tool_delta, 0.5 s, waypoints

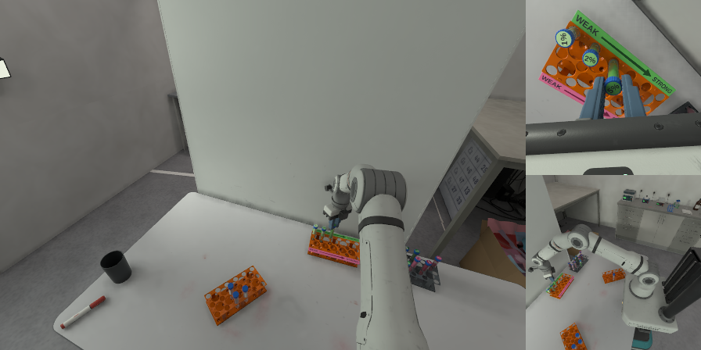R 309 742 678, 1 100 0, 91 -1 41, 19. Base. Camera 872, 0 57 82, 100 0 0

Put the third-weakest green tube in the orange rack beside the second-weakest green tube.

R499500535500500500495
